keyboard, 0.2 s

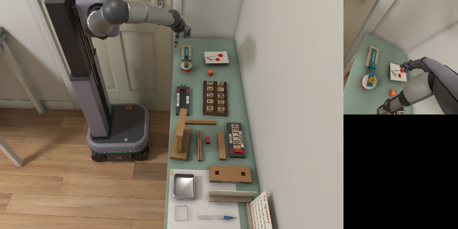R 48 835 1121, -1 100 0, 59 0 81, 81, tips 13 -11 103, 20 89 104, 5 90 105, -8 33 55. Base. Camera 1075, 0 79 62, 100 0 0

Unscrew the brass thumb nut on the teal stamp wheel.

B 22 11 3.6
